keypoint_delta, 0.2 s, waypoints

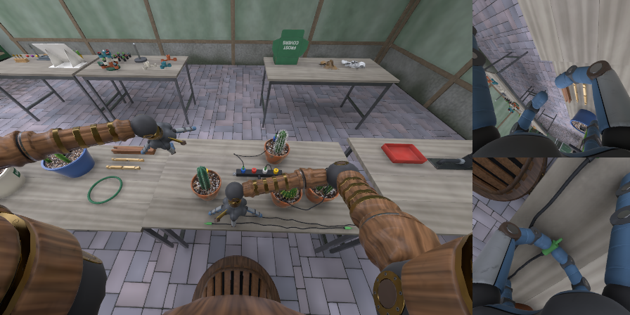R -9 887 309, -1 100 0, 5 0 100, 8, tips 0 -14 162, 134 0 167, 0 14 162, -143 0 159. L -352 590 596, -11 81 57, 46 55 -70, 25, tips 0 22 163, 144 0 159, 0 -23 163, -140 0 163. Base. Camera 888, 0 77 63, 100 0 0

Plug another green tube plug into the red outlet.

R501491500500499508501499492t500507495i495500504m500489492r508500506 L500500500502503497498498504t500500500i502500498m500500500r495500495 B500500500
